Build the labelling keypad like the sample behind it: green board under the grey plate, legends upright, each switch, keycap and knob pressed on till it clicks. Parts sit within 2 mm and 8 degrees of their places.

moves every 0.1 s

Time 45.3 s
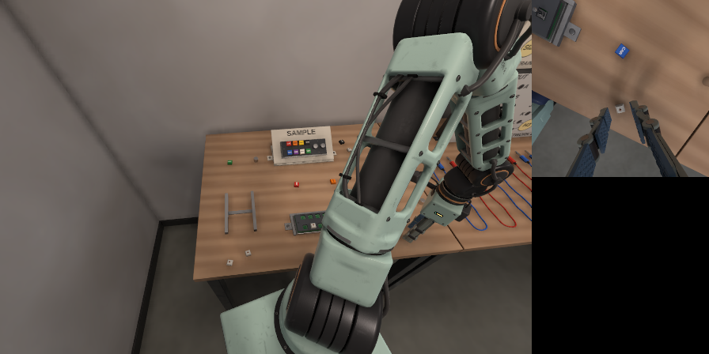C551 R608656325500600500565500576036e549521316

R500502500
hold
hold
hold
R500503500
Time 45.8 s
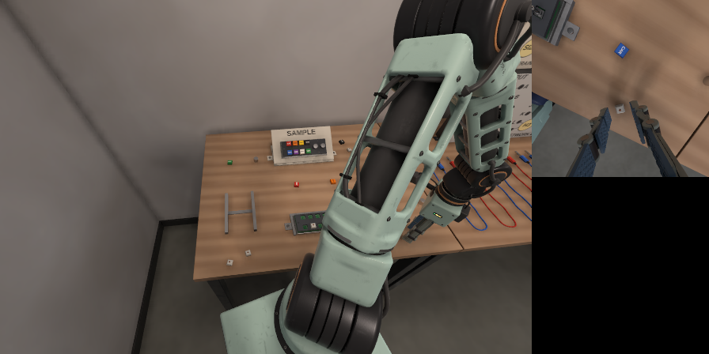C551 R608657325500600500565500576036e549521316

R500506499500501500500
R501509498
R501510499
R500508500
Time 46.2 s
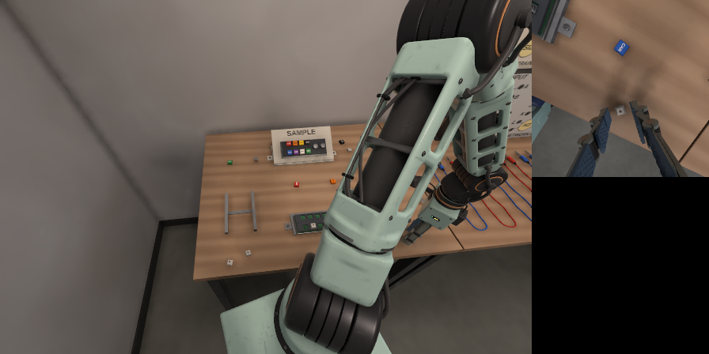C551 R608660324500600500566500575036e551523317

R500506501500500500472
R500504500
R500503500
hold
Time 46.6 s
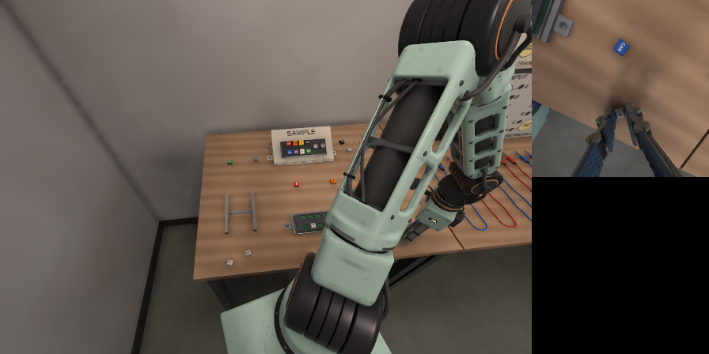C551 R608662324500600500566500575015e552524318

R500500500
hold
hold
R499496500
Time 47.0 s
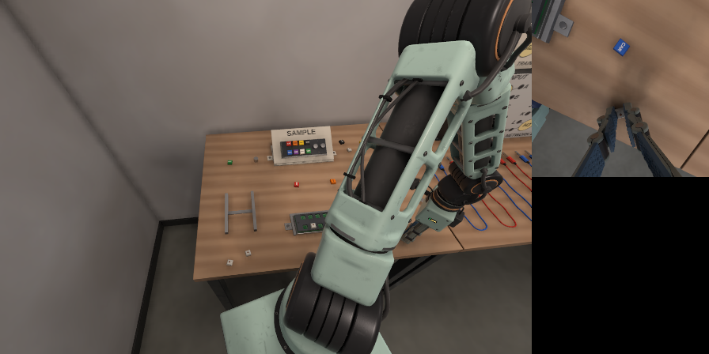C551 R608662324500600500566500575014e552524318

R496490500500498500500e492494497
R485479502500494500500e480485491
R471471504500490500500e469477482
R452474506500483500500e462474475
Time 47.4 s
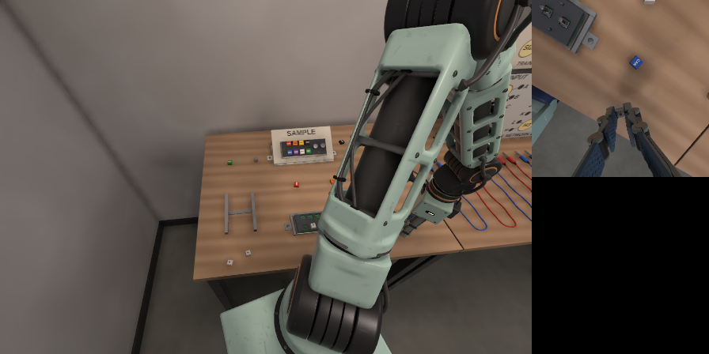C551 R599652326501600501556499583014e544517313

R437483508500478501500e461475472
R429492509499475501500
R427498509499474501500
R429501508500474501500
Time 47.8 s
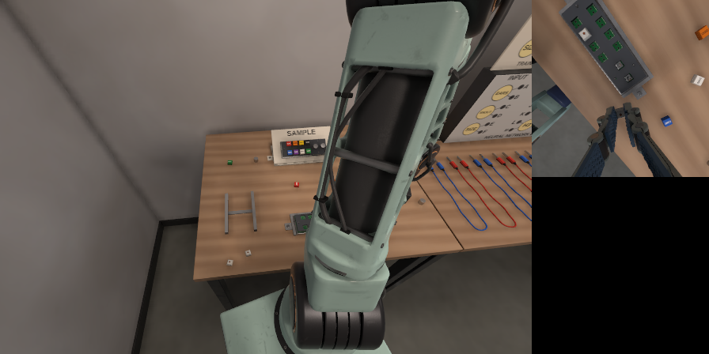C551 R568649330501600500522500598014e528508301

R433501508500476501500
R443504507500480501500
R456509506500484501500
R471512504500489502500
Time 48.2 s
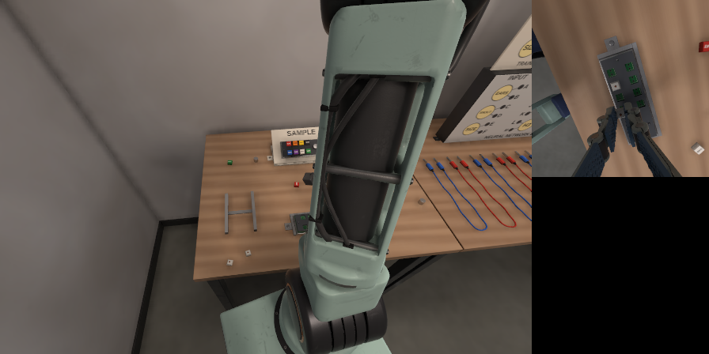C551 R545652334501600500493500600014e520506296

R484513502500494501500
R493510501500498501500
R498505501
hold
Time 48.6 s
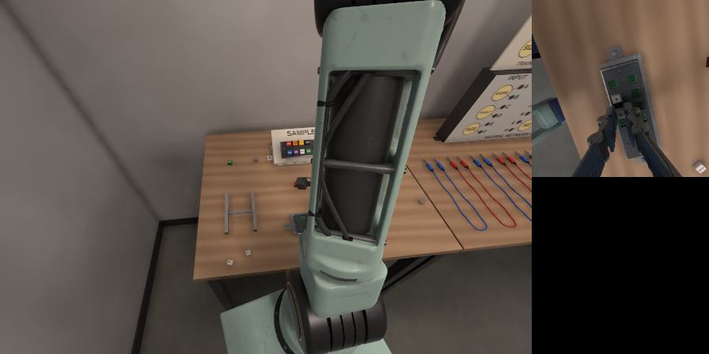C551 R542656334500600500490500599014e519507300

hold
R500500500
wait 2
R500501499
R501502499
R501503500500501500500
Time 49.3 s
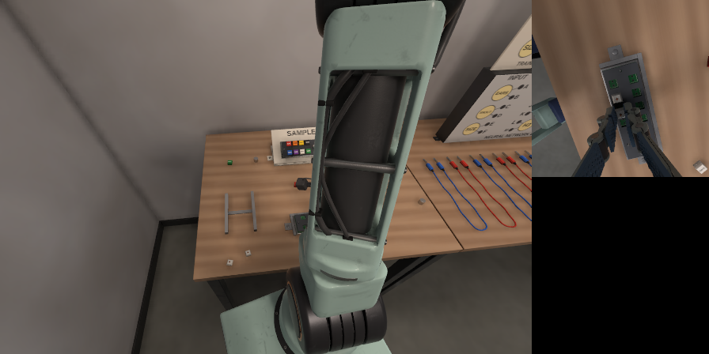C551 R542656334500600500490500599014e520507301

R500504500
R500504500
R500504500
hold
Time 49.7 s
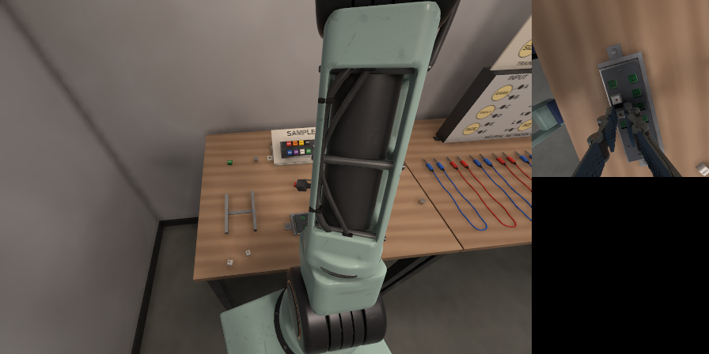C551 R542658334500600500491500600014e520508303

R500501500
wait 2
R500501500500500500510
R500501500500500500505
hold
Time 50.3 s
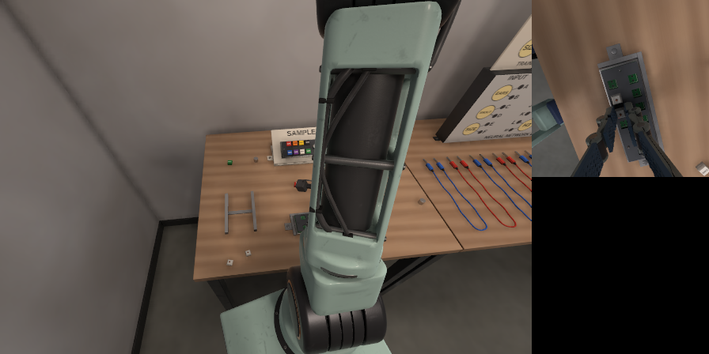C551 R542658334500600500491500600019e520508302

hold
R500499500
R500495500
R500492500
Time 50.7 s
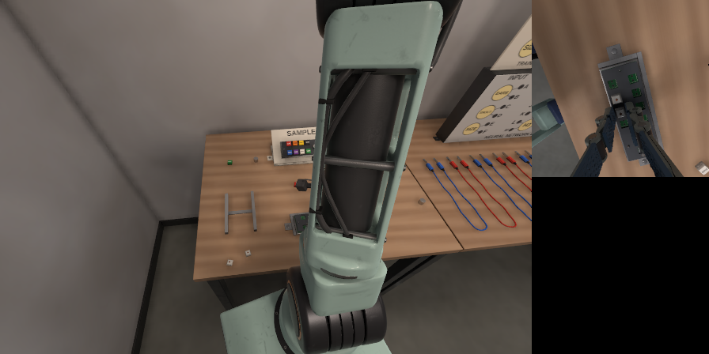C551 R542657334500600500491500600020e520508301

R500492500
R500494500
hold
hold
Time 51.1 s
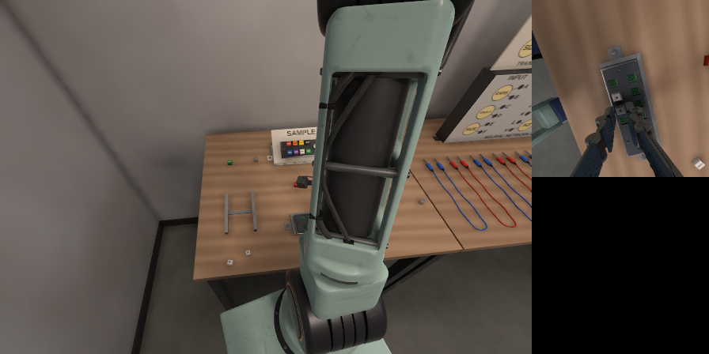C551 R542654334500600500491500600020e519506298

hold
R500500500500500500480
hold
R500501500
hold
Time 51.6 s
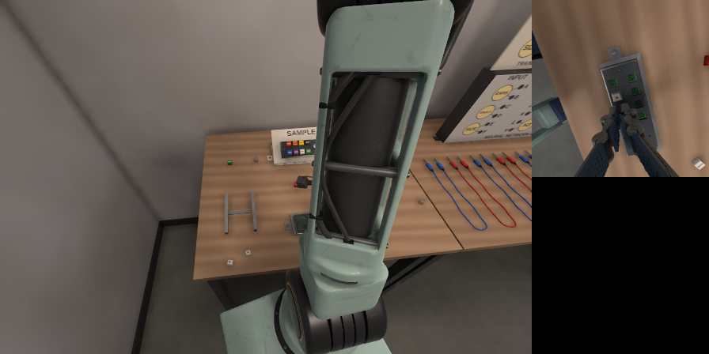C551 R542654334500600500490500600000e520507299

hold
hold
R500501500
R500503500
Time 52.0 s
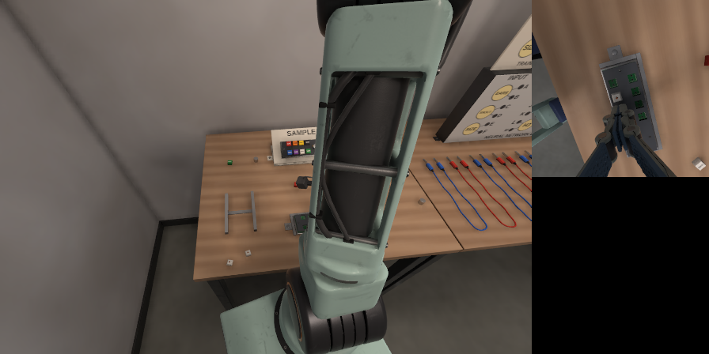C551 R542655334500600500491500600000e520507299

R500505500e497503507
R500507500
R500508500
R500509500
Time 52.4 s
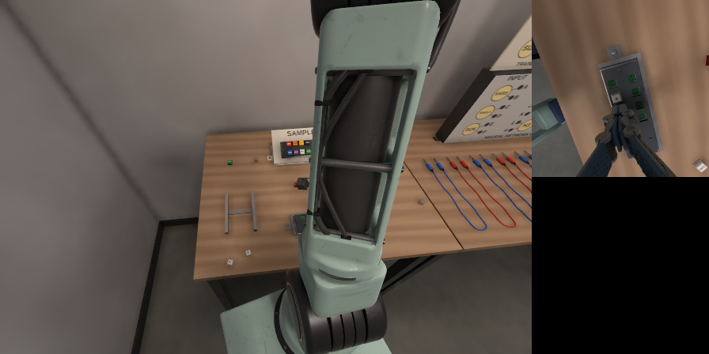C551 R542656334500600501491499600000e519507301

R500509500
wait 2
R500505500
R501500501
R503489506
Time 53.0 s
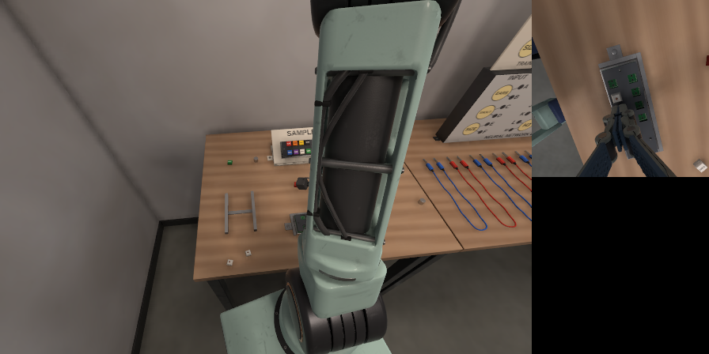C551 R542655334500600500490500600000e519507300

R507478515500500500530
R514479529
R522488544
R527496555499501500500
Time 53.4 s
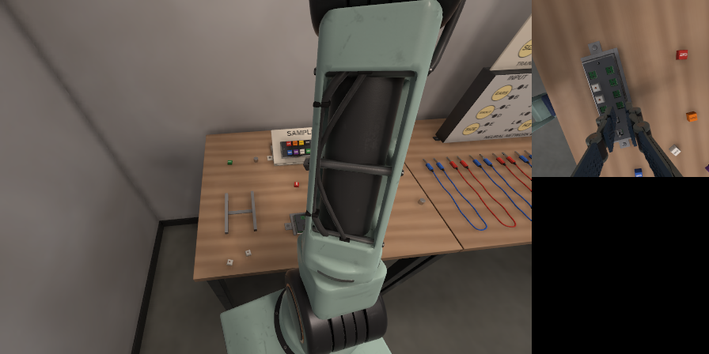C551 R548648346500600500490500600025e519508302

R529499560
R530500562501501499500e505526543
R531500563e507529542
R530500562501501500500e511531539
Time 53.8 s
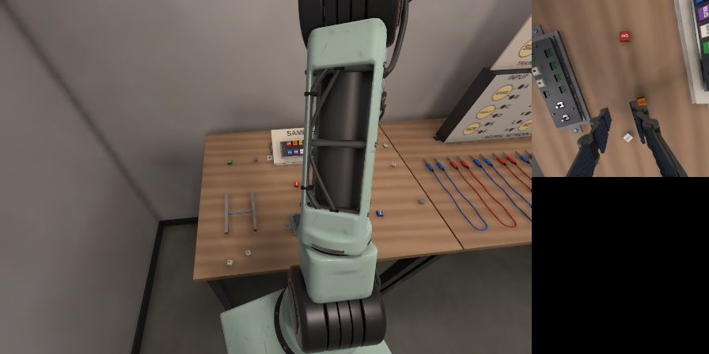C551 R562647373500600499492501600036e522519321

R531500563e515534538
R531500562501501499500
R530500562502501499500
R529503559502501500500
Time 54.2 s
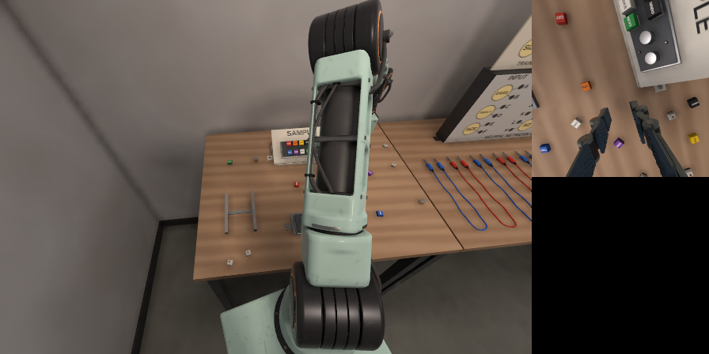C551 R576648400500600499493501600036e530537337

R527506555
R522512544502501499500
R517517534502501499500
R510517521
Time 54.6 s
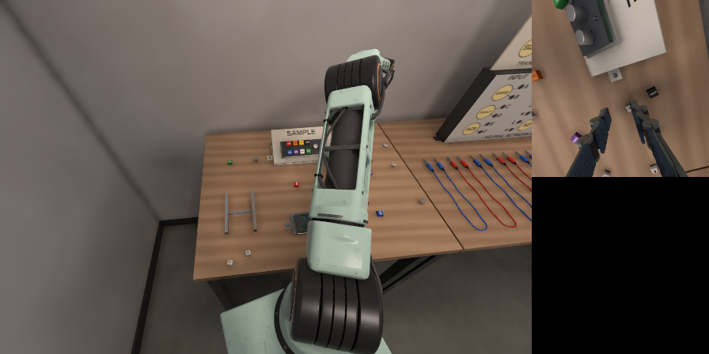C551 R586653419500600499495501600036e542559348

R506514511
R502508506
R501504502
hold
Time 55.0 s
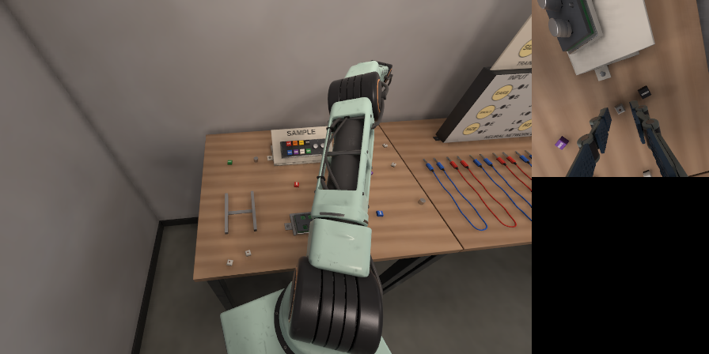C551 R587657422500600500495500600036e544564349

hold
hold
hold
R500503500500490500500
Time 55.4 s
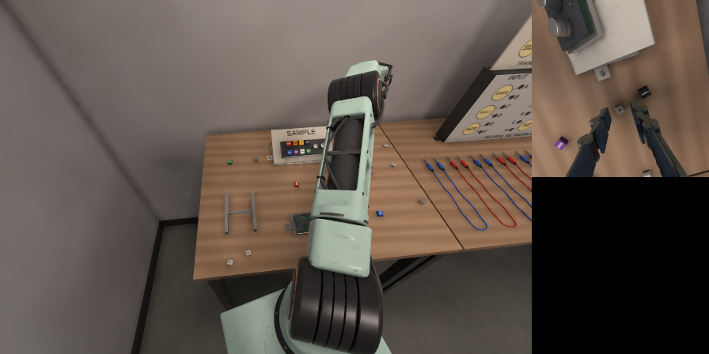C551 R587657422500600500495500600036e544564349

R501507499500481500500
R501509499500486500500
R501510500
R500509501
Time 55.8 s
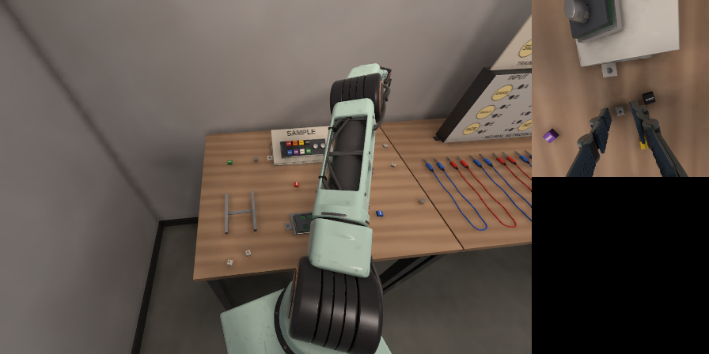C551 R587660422500600500476500597036e545565349

R500507500500500500472
R499504500
R500502500
R500501500
